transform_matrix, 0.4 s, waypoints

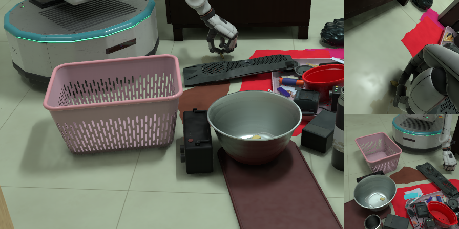R 395 437 19, -9 -11 -99, 60 79 -14, 0, tips 24 54 154, 27 72 156, 9 63 94, -14 59 84, -31 58 76. Camera 1921 -901 999, -70 48 -53, 60 79 -7
matrix: -0.795 0.599 -0.090 0.395 0.606 0.788 -0.108 0.437 0.006 -0.140 -0.990 0.019; gripper: 0.000; thumb: 0.024 0.054 0.154; index: 0.027 0.072 0.156; middle: 0.009 0.063 0.094; ring: -0.014 0.059 0.084; little: -0.031 0.058 0.076

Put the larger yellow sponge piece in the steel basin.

matrix: -0.795 0.601 -0.089 0.380 0.607 0.787 -0.106 0.418 0.006 -0.138 -0.990 0.009; thumb: 0.025 0.056 0.153; index: 0.028 0.070 0.155; middle: 0.009 0.062 0.094; ring: -0.015 0.060 0.084; little: -0.030 0.057 0.076
